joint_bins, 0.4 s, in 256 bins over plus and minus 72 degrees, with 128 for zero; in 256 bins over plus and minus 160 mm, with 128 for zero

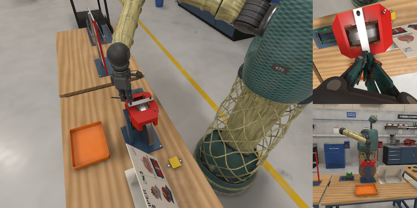R joints 127 68 38 110 98 71 -93, 651 -470 367, -1 0 -100, 80 61 -1, 4. Torso joints 801. Base. Camera 986 34 944, -51 -47 -72, -68 73 1

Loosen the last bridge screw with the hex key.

125 126 131 128 129 127 51 0 128 128 128 128
